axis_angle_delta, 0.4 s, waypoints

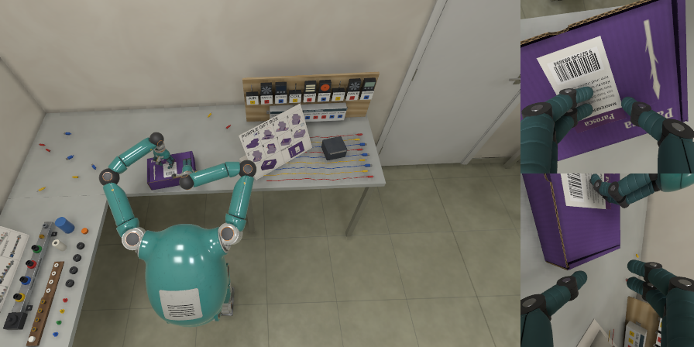R 498 -3 168, 79 14 -59, 59 10 80, 47, tips 0 -33 145, 12 32 146, -12 31 147. L 569 157 106, 1 9 -100, 20 98 9, 33, tips 0 26 146, 12 -24 147, -12 -25 147. Base. Camera -541 -407 1646, 55 1 -83, -4 -100 -4

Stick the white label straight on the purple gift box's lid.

right position: -0.1 0.0 0.1; gripper: 4.7; thumb: 0.0 0.0 0.0; index: 0.0 0.1 0.0; middle: 0.0 0.1 -0.1
left position: -3.1 -0.4 -0.1; rotation: 0.99 0.04 -0.13 0.2; gripper: 3.2; thumb: 0.0 0.0 0.0; index: 0.0 0.1 0.0; middle: 0.0 0.1 0.0
base: 0.0 0.0 0.0
